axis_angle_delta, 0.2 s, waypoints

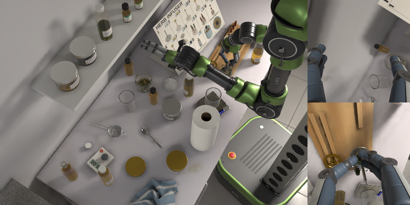R 394 0 69, -10 5 -99, -96 -28 8, 3, tips 0 -11 145, 12 7 146, -12 11 147. L 550 335 305, 92 14 -36, -27 -43 -86, 126, tips 0 75 145, 12 -74 147, -12 -74 147. Base. Camera -200 951 1588, 39 -30 -87, -68 -74 -5

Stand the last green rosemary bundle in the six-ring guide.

right position: 0.0 0.0 0.0; gripper: 0.0; thumb: 0.0 0.2 -0.1; index: 0.0 0.0 0.0; middle: 0.0 -0.2 -0.1
left position: 0.0 0.0 0.0
base: 0.0 0.0 0.0
